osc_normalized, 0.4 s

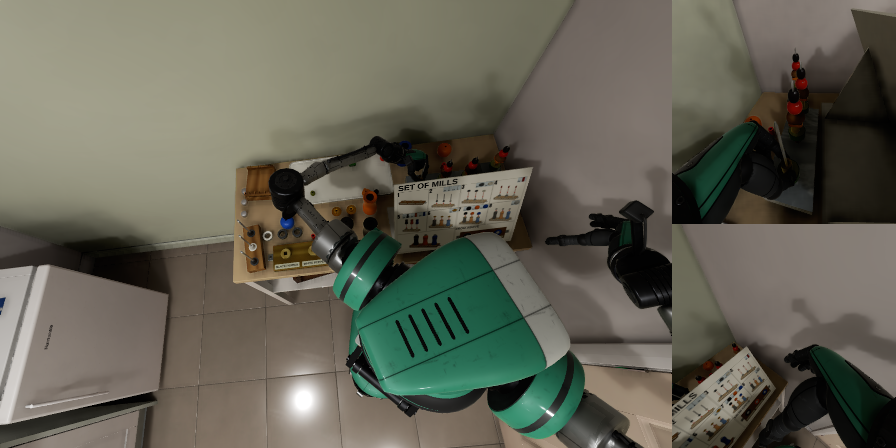R 327 -109 439, 16 52 -84, 87 -47 -13, 96, tips 15 -12 123, 21 106 124, 4 106 125, -13 107 122, -28 104 102. L 464 267 92, -13 -44 -89, -96 29 0, 5, tips 16 -32 124, 16 -59 125, 7 -44 66, -10 -42 59, -22 -40 53. Base. Camera -104 110 1070, 24 28 -93, 59 -80 -9

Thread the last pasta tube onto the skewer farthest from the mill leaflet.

[0.000, 0.000, 0.000, 0.000, 0.000, 0.000, -1.00, 0.000, 0.000, 0.000, 0.000, 0.000, 0.000, 0.000, 0.000, 0.000, 0.000, 0.000, 0.000, 0.000, 0.000, 0.000, 0.000, 0.004, 0.015, 0.000, 0.000, 0.000, 0.86, -0.003, 0.050, 0.011, -0.005, -0.046, 0.011, 0.000, 0.000, 0.000, 0.000, 0.000, 0.000, 0.000, 0.000, 0.000, 0.000, 0.000, 0.000]
